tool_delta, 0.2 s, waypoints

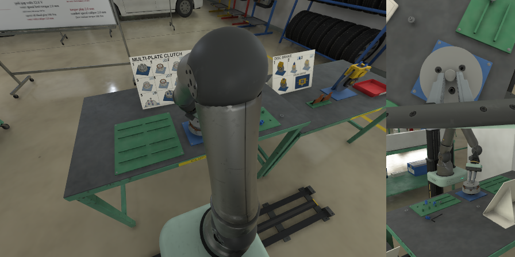R 36 523 532, 33 86 39, 76 0 -65, 19. Base. Camera 626, 0 75 66, 100 0 0

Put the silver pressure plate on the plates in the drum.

R495500508500500500481
